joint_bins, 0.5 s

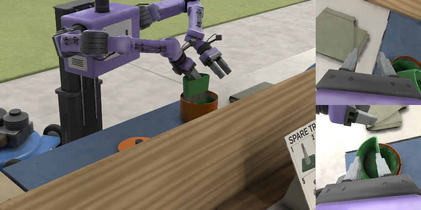R joints 108 30 71 111 89 39 -6, 464 80 180, 18 65 -74, 97 -26 0, 40. L joints 119 69 51 133 19 68 64, 531 238 159, 77 -1 -64, -2 -100 0, 52. Torso joints 720. Base. Camera 1401 -1577 902, -51 76 -41, 83 56 0

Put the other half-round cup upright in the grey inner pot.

127 127 128 127 128 127 127 121 128 128 128 128 128 128 128 140 128 128 128 128
